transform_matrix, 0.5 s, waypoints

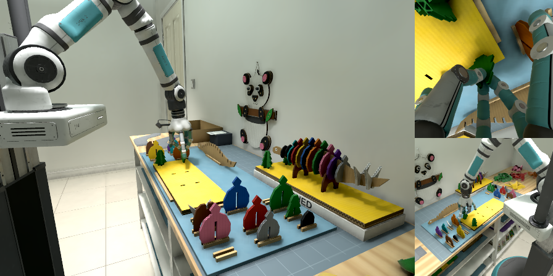R 445 334 93, 10 7 -99, 93 35 12, 2, tips 0 -8 145, 89 -29 145, 5 8 147, -6 7 146, -89 -29 145. Base. Camera 435 -670 371, 12 97 -22, 99 -13 -1
matrix: -0.354 0.930 0.096 0.445 0.935 0.348 0.073 0.334 0.035 0.116 -0.993 0.093; gripper: 0.002; thumb: 0.000 -0.008 0.145; index: 0.089 -0.029 0.145; middle: 0.005 0.008 0.147; ring: -0.006 0.007 0.146; little: -0.089 -0.029 0.145
base: 0.000 0.000 0.000

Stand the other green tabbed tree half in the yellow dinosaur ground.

matrix: -0.354 0.930 0.096 0.446 0.934 0.348 0.073 0.334 0.035 0.115 -0.993 0.083; gripper: 0.008; thumb: 0.000 0.013 0.131; index: 0.090 -0.029 0.145; middle: -0.007 -0.009 0.133; ring: 0.007 -0.009 0.133; little: -0.090 -0.029 0.145
base: -0.001 0.000 0.000
